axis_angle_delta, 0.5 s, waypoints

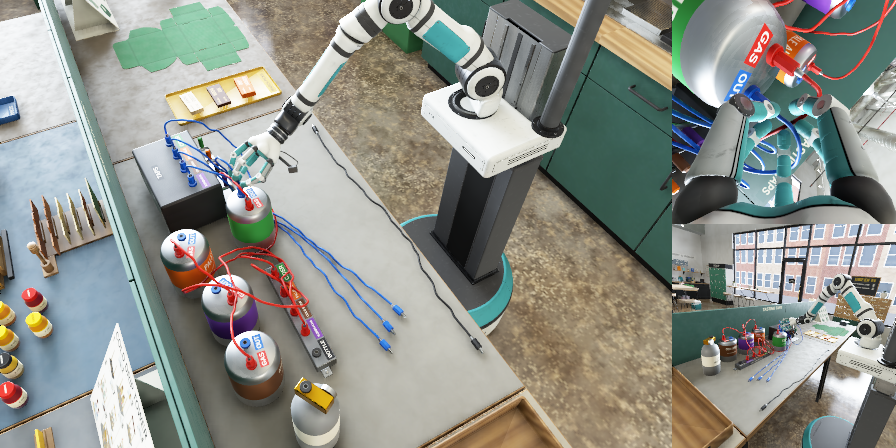R 764 -119 229, 86 24 -45, 51 -29 81, 29, tips 0 -21 145, 23 -8 147, 14 19 147, -13 19 146, -23 -8 147. Base. Camera 1007 911 1285, -30 -56 -78, -88 47 0

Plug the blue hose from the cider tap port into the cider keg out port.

position: -5.8 -1.7 0.6; rotation: -0.47 0.88 0.12 0.2; gripper: 3.0; thumb: 0.0 -0.1 0.1; index: 0.0 0.0 -0.1; middle: 0.0 0.0 0.0; ring: 0.0 0.0 0.0; little: 0.1 0.1 0.0
base: 0.0 0.0 0.0
